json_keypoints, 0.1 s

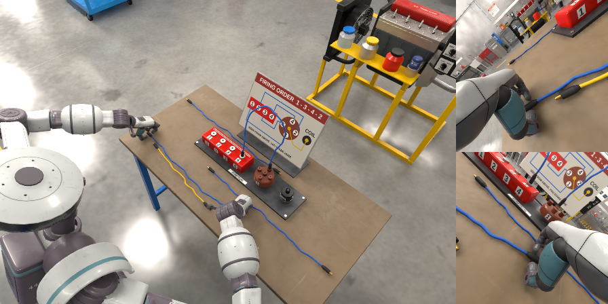R 688 -157 -1, 6 -7 -100, 96 29 4, 14, tips 24 34 133, 26 82 135, 8 54 93. L 633 545 -1, 3 9 -100, -100 -5 -3, 15, tips 24 -34 133, 26 -83 134, 9 -55 93. Base. Camera 173 -640 1369, 41 46 -79, 75 -66 0
{"right": {"points": [681.2, -148.2, 118.5, 671.9, -161.8, -1.7, 704.8, -152.0, -0.4], "thumb": [24.1, 33.7, 132.8], "index": [26.0, 82.4, 134.5], "middle": [8.5, 54.5, 92.9]}, "left": {"points": [629.0, 534.4, 118.4, 615.3, 544.5, -1.7, 650.0, 546.1, -0.5], "thumb": [24.2, -33.6, 132.7], "index": [25.7, -82.8, 134.4], "middle": [8.6, -54.7, 92.6]}, "base": [0.0, 0.0, 0.000]}

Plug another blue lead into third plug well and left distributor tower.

{"right": {"points": [681.8, -148.2, 113.0, 671.9, -162.2, -7.1, 705.4, -152.2, -5.9], "thumb": [24.3, 33.7, 133.4], "index": [25.0, 83.4, 135.6], "middle": [8.5, 54.5, 93.0]}, "left": {"points": [629.2, 534.4, 114.6, 615.4, 544.4, -5.5, 650.4, 546.1, -4.3], "thumb": [24.2, -33.6, 133.7], "index": [25.4, -82.8, 135.0], "middle": [8.6, -54.8, 91.9]}, "base": [-0.2, 0.0, 0.000]}
